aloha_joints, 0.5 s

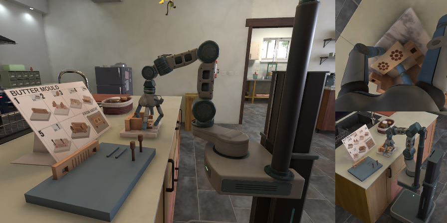R joints 45 -43 -10 125 2 61 -5, 457 -135 47, 6 -2 -100, 100 2 6, 54, tips 0 -37 157, 126 0 136, 0 36 157, -122 0 139. Torso joints 532. Base. Camera 283 723 323, 8 -97 -24, -100 -8 0
[0.792, -0.752, -0.166, 2.179, 0.029, 1.071, -0.086, 0.33, 0.000, -0.037, 0.157, 0.126, 0.000, 0.136, 0.000, 0.036, 0.157, -0.122, 0.000, 0.139, 0.532, 0.000, 0.000, 0.000]

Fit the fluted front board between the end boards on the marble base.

[0.792, -0.743, -0.178, 2.139, 0.021, 1.134, -0.089, 0.37, 0.000, -0.039, 0.158, 0.124, 0.000, 0.138, 0.000, 0.040, 0.157, -0.125, 0.000, 0.137, 0.532, 0.000, 0.000, 0.000]
